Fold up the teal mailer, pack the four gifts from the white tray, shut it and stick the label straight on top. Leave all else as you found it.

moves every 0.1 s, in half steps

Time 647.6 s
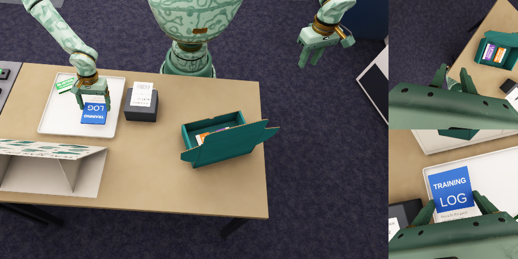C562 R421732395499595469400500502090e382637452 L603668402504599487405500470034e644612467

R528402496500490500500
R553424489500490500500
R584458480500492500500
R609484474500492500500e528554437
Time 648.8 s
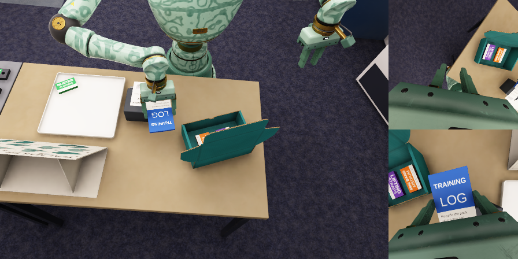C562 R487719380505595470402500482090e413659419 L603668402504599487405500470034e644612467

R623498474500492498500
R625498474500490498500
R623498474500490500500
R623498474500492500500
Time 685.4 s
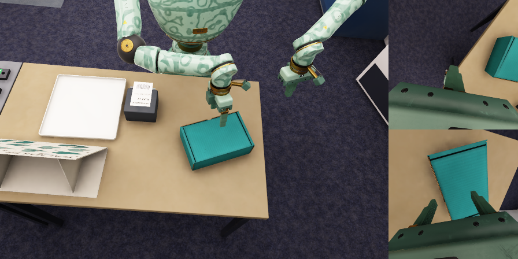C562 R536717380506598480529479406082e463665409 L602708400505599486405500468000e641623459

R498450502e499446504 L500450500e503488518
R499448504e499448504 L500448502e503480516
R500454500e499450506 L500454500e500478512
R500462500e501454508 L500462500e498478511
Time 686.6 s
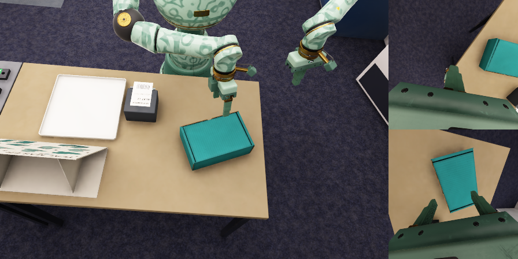C562 R536700380506598480529479406082e464645412 L602691400505599486405500468000e640617464

R458504527485500494460
R417508552468500489460
R397510567463502486460
R398508571463502486486
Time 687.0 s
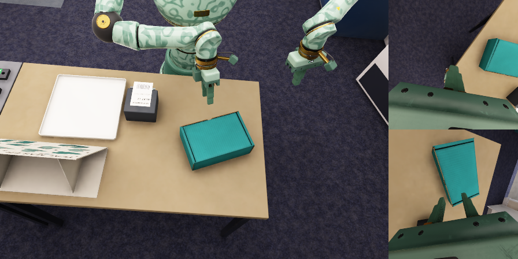C562 R523701389512592463526461412040e444651415 L602691400505599486405500468000e640617464

R402510571461502486500
R402510571461502486500
R400508569463502486500
R396506572461502486500 L498498500
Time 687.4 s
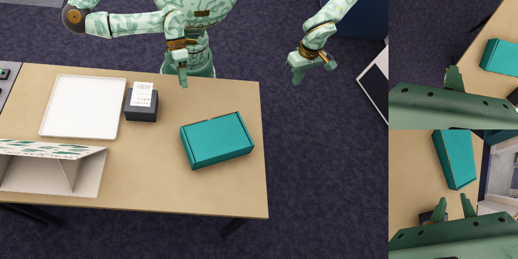C562 R502703404521577439520436426035e419655430 L602691400505599486405500468000e640617464

R398506571461502486500
R402506571461502486500e412476579
R402506571461502486500e423470573
R398506573461502486500e435470573
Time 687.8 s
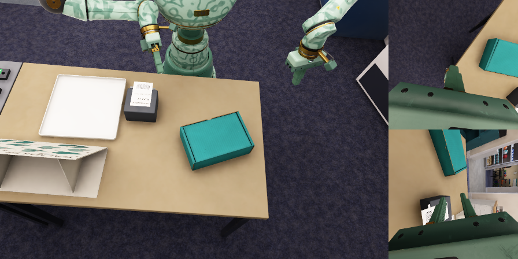C562 R481704418527554420511416447035e399651447 L602690400505599486405500468000e640616464

R399506575462502488500e446474568
R401506575461500486500e461480561
R411510563466500487500e477492548
R425518549470500489500
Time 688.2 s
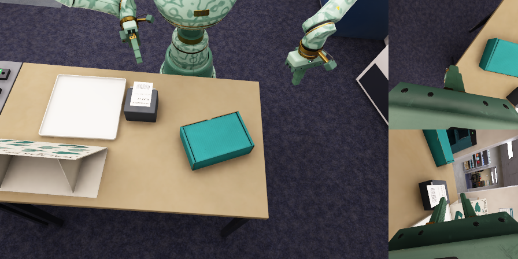C562 R462705432530532410503405468035e391647459 L602690400505599486405500468000e640616464

R460536513
R491550481498500498500
R504540475
R504522485
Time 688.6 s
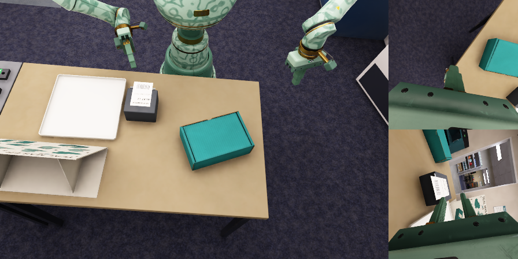C562 R456714432531522407499403477035e393651461 L602691400505599486405500468000e640616464

hold
R500502500500500502500
R500500500
hold
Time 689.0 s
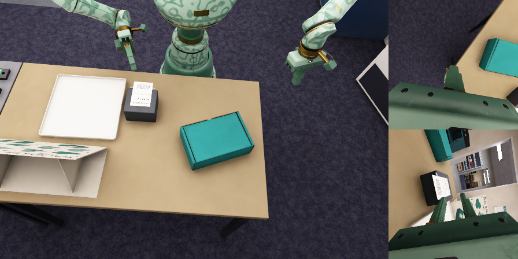C562 R456715432531522407500403477035e393651461 L602690400505599486405500468000e640616464

R502502500500500500497
R510524498
R518548497500500500497
R521556494
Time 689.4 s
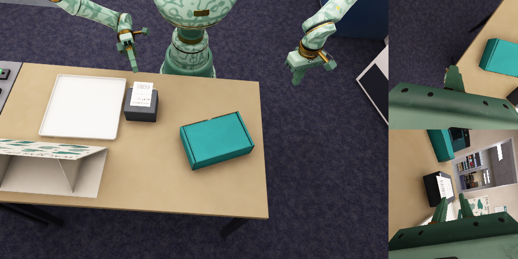C562 R458720431531522407500403477029e396655461 L602690400505599486405500468000e640616464

R520552489
R519538479e528526487
R515522469
R514512463502500500500
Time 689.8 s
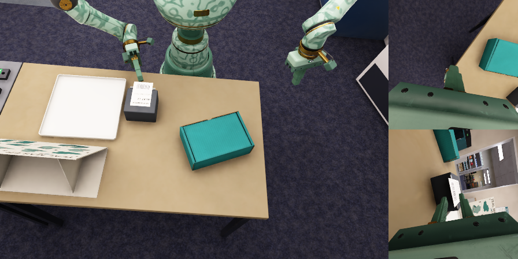C562 R462729427531522407500403477029e402661459 L602690400505599486405500468000e640616464

R513508466
R508506476
R504504487
R501502494
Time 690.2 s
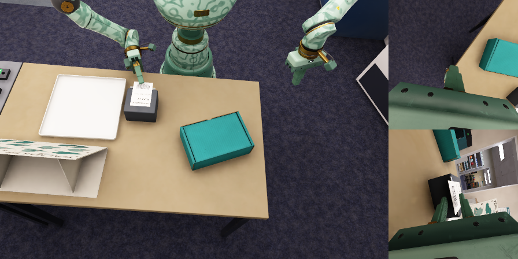C562 R464730421531522408500403477029e404662457 L602690400505599486405500468000e640616464

hold
hold
hold
R500498502500500500472
hold
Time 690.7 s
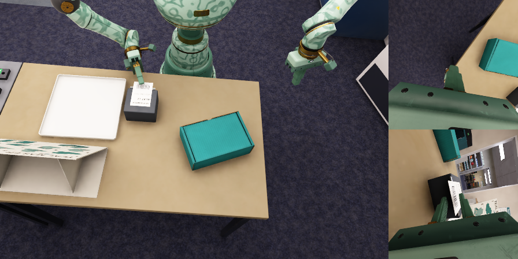C562 R464730421531522408500403477029e403662457 L602690400505599486405500468000e640616464

hold
hold
hold
hold
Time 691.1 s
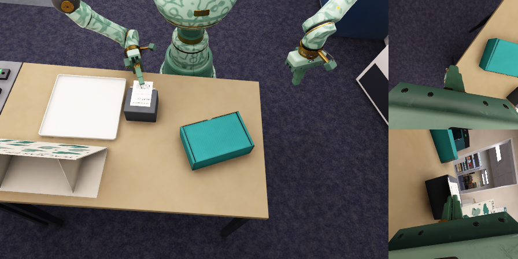C562 R464729421531519407500402480000e403662457 L602691400505599486405500468000e640616464

hold
R498500500
R500488498
R499472494
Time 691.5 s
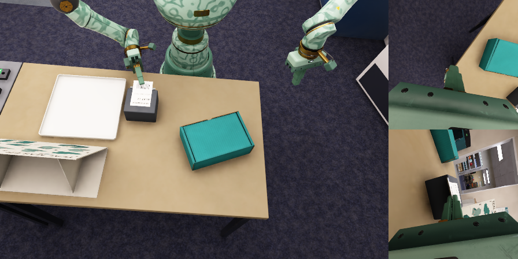C562 R464728421531521407500403478000e402661457 L602691400505599486405500468000e640617464

R498462490
R498456488500500500500
R500450486498500498500e482472487
R500440486496500499500e480468487
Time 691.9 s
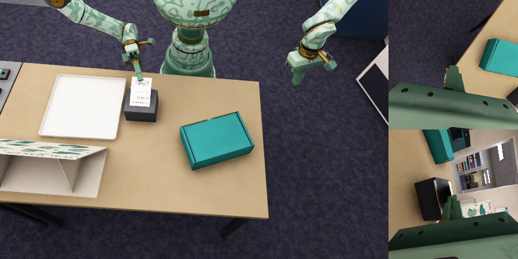C562 R463719418531522407500403477000e398655455 L602690400505599486405500468000e640616464

R505432483496500499500e480466489
R535438468496494499500e493476479
R571450452498488498500e514494463
R595460438500486500500e530506450
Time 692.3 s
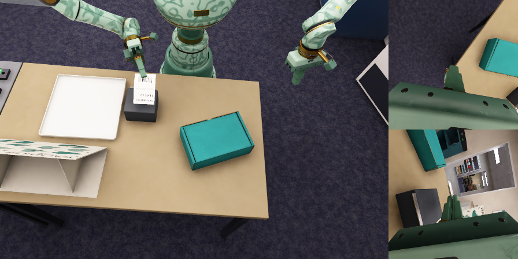C562 R471706411535520408500402479000e397650450 L602690400505599486405500468000e640616464

R605464434500484500500e542508445
R609466434500482500500e547508442
R609468434500482500500e555506438
R607470434500482500500e557502438
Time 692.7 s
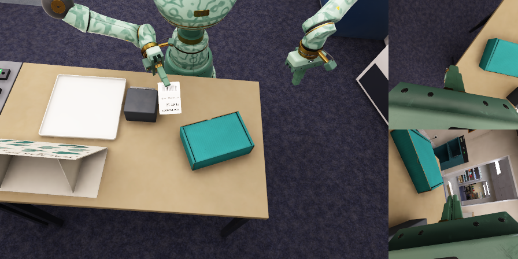C562 R494699397545520413502402479000e407652437 L602691400505599486405500468000e640617464

R608468432500482500500e563494437
R609468434500482500500e567490438
R609468434500482500500e571484440
R607468434502482500500e574480441
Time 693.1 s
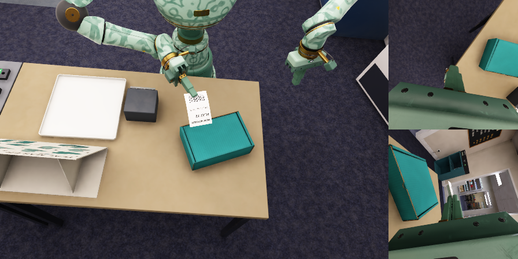C562 R517693382556519419505402480000e421650424 L602690400505599486405500468000e640616464

R600470439502484500500e571478448
R563480461500490500500
R520492487
R498500500
